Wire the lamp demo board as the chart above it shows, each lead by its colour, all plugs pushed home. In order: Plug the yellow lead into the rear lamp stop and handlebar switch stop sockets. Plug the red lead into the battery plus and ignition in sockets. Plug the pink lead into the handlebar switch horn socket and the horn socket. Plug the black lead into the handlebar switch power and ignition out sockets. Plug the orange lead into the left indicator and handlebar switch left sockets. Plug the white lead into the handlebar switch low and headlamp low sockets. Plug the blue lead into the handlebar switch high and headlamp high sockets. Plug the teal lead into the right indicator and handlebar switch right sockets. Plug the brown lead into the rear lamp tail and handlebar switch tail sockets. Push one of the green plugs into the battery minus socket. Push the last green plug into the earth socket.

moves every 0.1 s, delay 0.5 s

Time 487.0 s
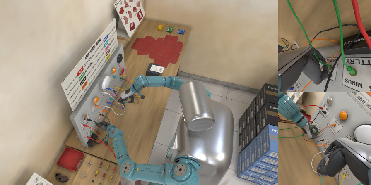C550 R477785462500600500400500490013t518528607i518566607m506543574e561764494 L426808436408502540470429436001t517465606i519443609m506455563e489767340

hold
hold
hold
L494501501
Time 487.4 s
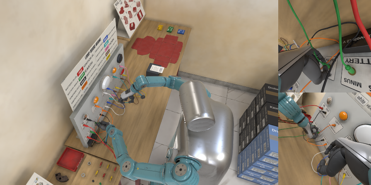C550 R477785462500600500400500490013t518528607i518566607m506543574e561764494 L425808436408502540470430436001t517465605i519443608m506455563e489766341

L498500501
L499500501500498500500
L499500502501497501500
L500501502
L499501502500498501500
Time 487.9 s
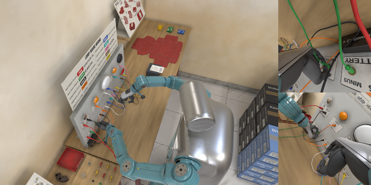C550 R477785462500600500400500490013t518528607i518566607m506543574e561764494 L425808436408502540470429436001t517465605i519443608m506455563e489766341

L499501502500498501500
hold
L497500502
L495500502
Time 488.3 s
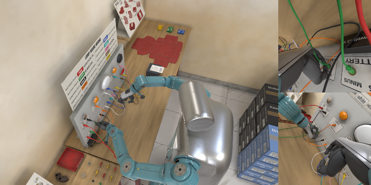C550 R477785462500600500400500490013t518528607i518566607m506543574e561764494 L425808436407501537473430434001t517465606i519444608m506455562e490768341

L494500503
L492501503
L490501503
L489501503
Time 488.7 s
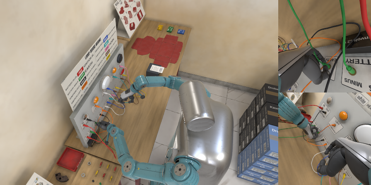C550 R477785462500600500400500490013t518528607i518566607m506543574e561764494 L425808436407500536475429434001t517465606i519444608m506455563e491769342

L487501504
L486501504
hold
hold
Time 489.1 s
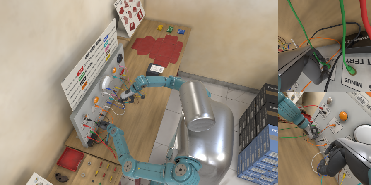C550 R477784462500600501400500490013t518528607i518566607m506543574e561764494 L425808436407500536475429434001t517465605i519444608m506455562e491768343

hold
hold
L494501501
L498501501
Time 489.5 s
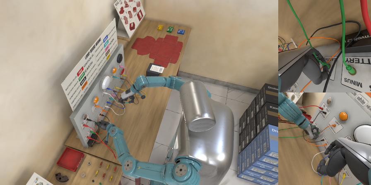C550 R478784462500600501400500490013t518528607i518566607m506543574e561764494 L424808437407500536474429434001t517466605i519444607m506455563e491768344

L500501500
R499500500 L502500500
hold
Lt503483490i503515490
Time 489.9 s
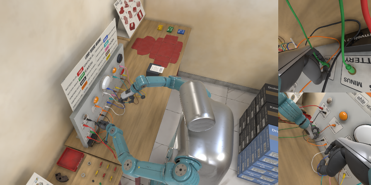C550 R477785462500600500400500490013t518528607i518566607m506543574e561765494 L423808437407500536475429434001t517466606i519444607m506455562e491768344

Lt502485492i502513492
Li503514492
R502500499t499497500i499503500 Lt502487493i502512493
R510496497t499492500i499508500 Lt502493496i501505495m500500502
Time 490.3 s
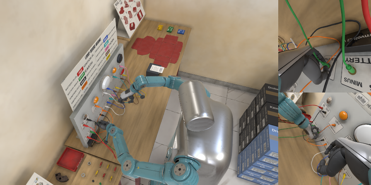C550 R477785462500600500400500490013t518528607i518566607m506543574e561764494 L424808437407500536475429434001t517466607i519445608m506455562e491768343

R520491494 Lt501504500i499491499m500501506
R529487491 L501500500t499513500i497482500m500501510
R535484489 L504500500t499514501i497481501m500501509
R536483488 L514496500t499511501i498488500m500500506
R533485489499499499500 L526492499t500505499
R526488491 L539487498
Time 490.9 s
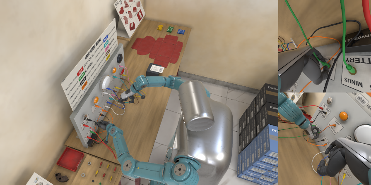C550 R480783461500600500400500490020t517523607i517571607m506543574e563764496 L424808437407500536475429434001t517466607i519444608m506455564e491768343

R519491493 L547484494500500499500t500500499
R510495496 L546481482500500497500
L539479469499500495500
R500500500 L526475458499500492500
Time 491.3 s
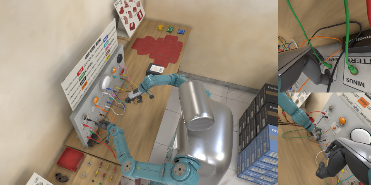C550 R494777457499600500400499490024t517520607i517574607m506543574e570761499 L428807437407500536474429434024t516480607i516425608m506457574e491770340

L515471451498501491500
L508469447497501490500
L506469447497500490500
L506470447497500490500
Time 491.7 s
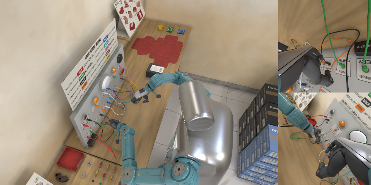C550 R501774454500600500401500490024t517520607i517574607m506543574e572760501 L447799432407503536472430434025t516481606i516425607m506456574e491773327

L506470448496501490500
L506472451495501491500
L505475457495501491500
L503480467496501493500
